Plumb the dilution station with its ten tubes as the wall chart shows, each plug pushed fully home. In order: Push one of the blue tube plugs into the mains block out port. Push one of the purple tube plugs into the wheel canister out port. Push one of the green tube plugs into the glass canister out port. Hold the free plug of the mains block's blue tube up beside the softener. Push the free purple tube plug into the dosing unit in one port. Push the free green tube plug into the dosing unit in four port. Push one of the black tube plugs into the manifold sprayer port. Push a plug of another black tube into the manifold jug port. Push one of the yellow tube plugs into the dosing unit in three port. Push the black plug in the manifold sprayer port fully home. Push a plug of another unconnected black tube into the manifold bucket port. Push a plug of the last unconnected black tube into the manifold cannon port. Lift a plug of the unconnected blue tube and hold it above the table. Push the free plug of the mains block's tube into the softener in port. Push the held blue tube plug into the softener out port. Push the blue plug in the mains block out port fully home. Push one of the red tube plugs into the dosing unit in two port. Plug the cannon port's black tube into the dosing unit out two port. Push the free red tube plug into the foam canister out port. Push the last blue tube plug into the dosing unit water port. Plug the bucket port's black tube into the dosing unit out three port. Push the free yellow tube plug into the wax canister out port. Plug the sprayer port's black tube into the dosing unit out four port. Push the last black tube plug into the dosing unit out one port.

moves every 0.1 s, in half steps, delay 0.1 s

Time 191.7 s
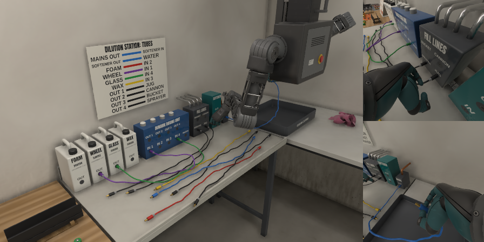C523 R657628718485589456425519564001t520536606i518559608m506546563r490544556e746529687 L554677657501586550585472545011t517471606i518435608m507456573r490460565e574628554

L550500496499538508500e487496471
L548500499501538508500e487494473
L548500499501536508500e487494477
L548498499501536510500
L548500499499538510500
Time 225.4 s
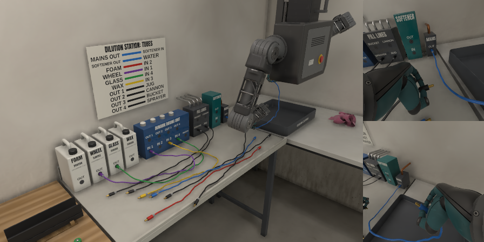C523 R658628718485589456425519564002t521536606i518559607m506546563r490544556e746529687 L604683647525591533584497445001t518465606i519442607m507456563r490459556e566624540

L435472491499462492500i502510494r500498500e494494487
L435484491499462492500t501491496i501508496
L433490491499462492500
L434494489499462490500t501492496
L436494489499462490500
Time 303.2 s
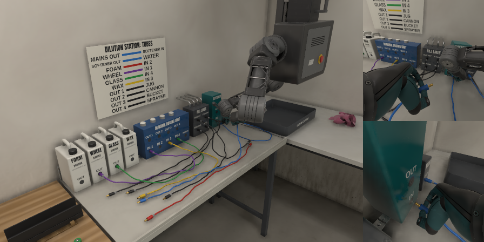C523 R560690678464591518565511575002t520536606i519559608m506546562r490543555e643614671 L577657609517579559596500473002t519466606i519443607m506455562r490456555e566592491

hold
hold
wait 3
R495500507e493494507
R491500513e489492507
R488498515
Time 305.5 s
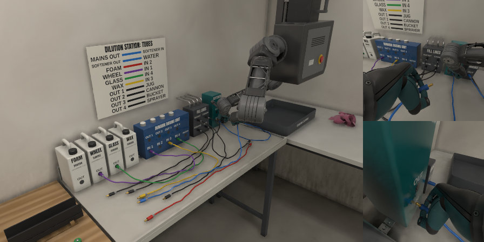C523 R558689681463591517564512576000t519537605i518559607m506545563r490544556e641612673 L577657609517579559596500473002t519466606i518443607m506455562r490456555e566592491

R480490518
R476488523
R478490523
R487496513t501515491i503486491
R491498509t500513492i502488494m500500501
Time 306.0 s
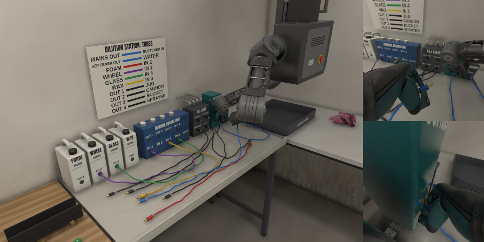C523 R554687684463591517564512576000t520542603i520553604m506545562r490544556e639611673 L577657609517579559596500473002t519466606i518443607m506455562r490456555e566592491

R489496511t501515490i503486492
R485496514t501516489i503485491
R484496516
hold
Ri503484490
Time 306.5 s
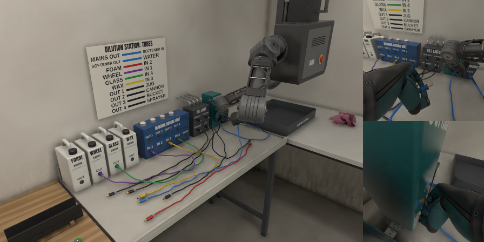C523 R554687684463591517564512576000t519542604i519552605m506545562r490544556e638611673 L578657608517579559596500473002t519466606i518443607m506455562r490456555e566592491

Rt502517489
hold
hold
hold
hold
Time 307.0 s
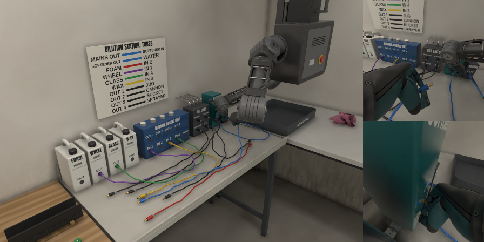C523 R554687684463591517564512576000t519543604i520552605m506545562r490544556e638611673 L578657608517579559596500473002t519466606i518443607m506455562r490456555e566592491

hold
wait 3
R496498502
R509500491
R524504477t502518488i504483489
R538512466502500498500t501517488i503484489e522512502
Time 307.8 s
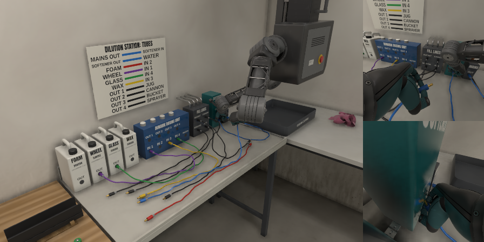C523 R555687684462591518564512576000t519543605i520552606m506545562r490544556e640611673 L577657609517579559596500473002t519466606i518443607m506455562r490456555e566592491

R546522465506500495500t501513492i503488493r500500499
R547530469509500493500
R549536468509500493500t501514491
R545536471509500493500i503487492e523524469
R530532483r500500501e517520470
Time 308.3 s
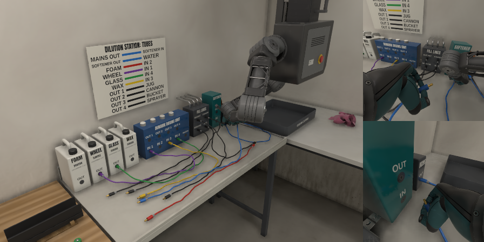C523 R565692676466591522564506577000t519542606i519552607m506545562r490543555e646616670 L577657609517579559596500473002t519466606i518443607m506455562r490456555e566592491

R515528490i503488492
R504516500502502500500t500506496i501496496m500500502r500499503
Rt498489501i498513500m500499507r500497506
R500500500500500500500t496477502i497521501m500499508r500499507
Rt496476502i497524501m500499511r500498507
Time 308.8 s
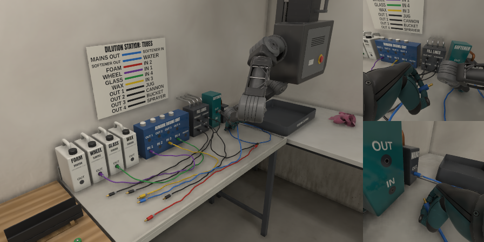C523 R571699673468591526565501576000t519541606i519554607m506545563r490542558e647618666 L577657609517579559596500473002t519466606i518443607m506455562r490456555e566592492

Rt496479500i498520499m500500508r500499505
Rt497484499i499508499
Rt497488499i500501500m500500501
Rt499492498
R502494496
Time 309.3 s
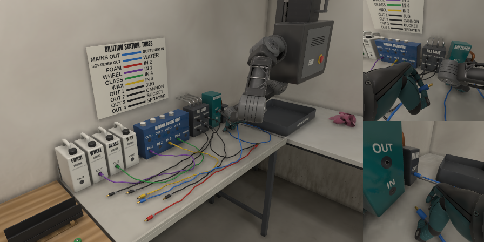C523 R571698673468591525565502576033t515514607i516579607m506544575r490540566e648618666 L577657609517579559596500473002t519466606i518443607m506455562r490456555e566592492

R501482494t501503498i501495500
R503472490t502507498
R506470485t502513499i501490500e517510494
R509476477t502512499i500495500
R511484477t501510500i500495500
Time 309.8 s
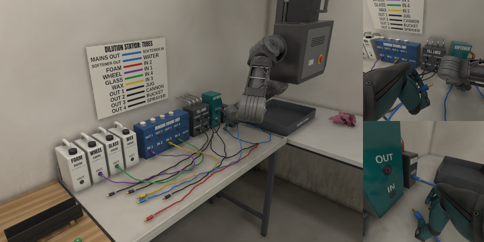C523 R571693671468591525564501577024t516519606i517572607m506544574r490540566e650619667 L577657609517579559596500473002t519466606i518443607m506455562r490456555e566592491

R505492489t500502500i500499500
R502498498t500498499i501495498m500500498r500500499
Rt500498500i500497500m499500500r500500501
Rt500502500r500500501
Ri500501501m500500501
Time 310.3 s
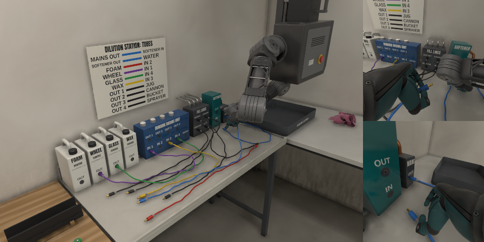C523 R573691668468591525564501576014t517525606i518565606m506544573r490540566e652620666 L577657609517579559596500473002t519466606i518443607m506455562r490456555e566592491

Rt501508497i502492497m500500499r500500498
Rt500501500i500499500m501500500r500500499
Rt501504499i501495499m500500499r500500499
Rt500498502i499504502m500500501r500500501
Rt500498501
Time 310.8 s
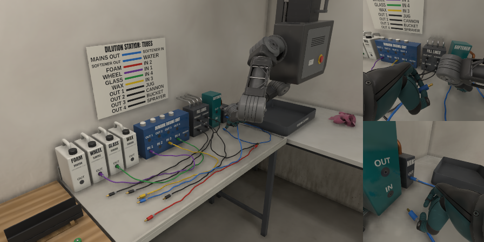C523 R573691668468591525564501576008t517531605i518562607m506544574r490540565e652620666 L577657609517579559596500473002t519466606i518443607m506455562r490456555e566592491

hold
hold
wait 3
Lt500491495
hold
hold
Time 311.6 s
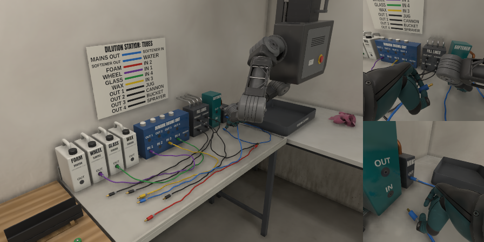C523 R573691668468591525564501576011t517529606i518565608m506544574r490540566e652620666 L577657609517579559596500473002t519466606i518443607m506455562r490456555e566592491

hold
hold
hold
hold
hold
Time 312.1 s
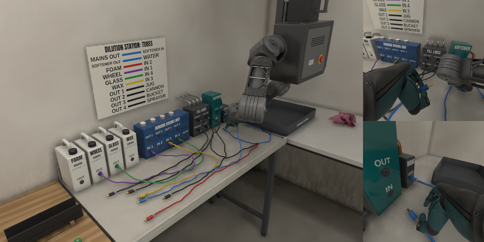C523 R573691668468591525564501576011t517529606i518565608m506544574r490540566e652620666 L577657609517579559596500473002t519466606i518443607m506455562r490456555e566592491

hold
hold
R494504503500506500500
R486508504500514500500
R478512504500524500500e455488475
R474514505500530500500e443478472
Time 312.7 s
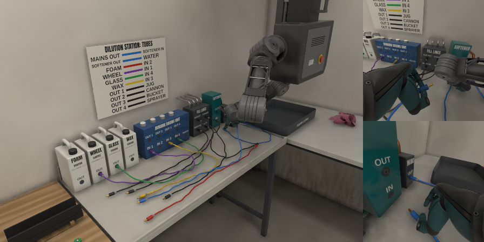C523 R571692669470591527570501572011t517529606i518565608m506544574r490540566e649620664 L577657609517579559596500473002t518466606i518443608m506455562r490456555e566592491

R479518506500526500500e446478470
R484524504498518500500e462484466
R494530503e476494468
R498530500500504500500e485496472
R500520500
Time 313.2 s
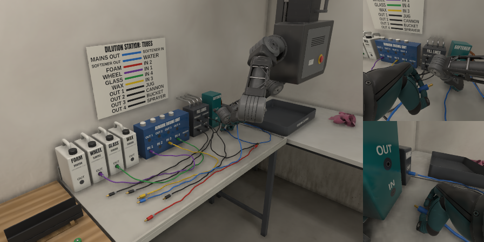C523 R567698670475592531581502559011t517529606i518565608m506544574r490540566e638616656 L577657609517579559596500473002t518466606i518443608m506455562r490456555e566592492

hold
Rt500504501i500496501
hold
hold
Ri500496501
